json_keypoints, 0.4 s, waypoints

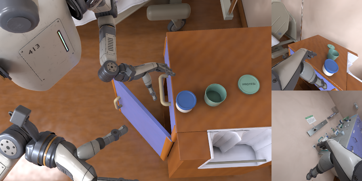R 481 -72 1350, 50 85 -18, 86 -46 22, 96, tips 15 -12 123, 21 106 124, 4 106 125, -13 107 122, -28 104 102. L 328 240 910, 77 11 -63, 12 -99 -1, 96, tips 15 12 123, 21 -104 125, 3 -107 126, -13 -107 122, -28 -104 102. Camera 556 -119 1882, -28 26 -92, 74 67 -3
{"right": {"points": [420.2, -173.7, 1371.4, 430.8, -45.3, 1337.2, 530.4, -99.1, 1362.7], "thumb": [14.9, -12.0, 123.1], "index": [21.1, 105.6, 124.2], "middle": [3.9, 106.3, 125.3], "ring": [-12.5, 106.7, 121.6], "little": [-28.1, 104.3, 102.2]}, "left": {"points": [235.4, 227.4, 986.3, 334.8, 182.6, 909.6, 320.3, 297.7, 911.3], "thumb": [14.9, 12.0, 123.0], "index": [21.4, -104.3, 124.7], "middle": [3.5, -106.5, 125.8], "ring": [-12.8, -106.6, 122.0], "little": [-28.2, -104.4, 102.2]}}

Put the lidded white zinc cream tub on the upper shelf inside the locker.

{"right": {"points": [420.3, -173.8, 1371.4, 430.9, -45.4, 1337.2, 530.4, -99.2, 1362.7]}, "left": {"points": [252.7, 241.3, 1002.6, 351.8, 196.3, 925.7, 336.9, 311.4, 926.7], "thumb": [15.6, 11.8, 123.5], "index": [21.4, -105.3, 124.7], "middle": [3.5, -106.7, 125.8], "ring": [-12.7, -106.3, 122.0], "little": [-28.1, -104.4, 102.2]}}
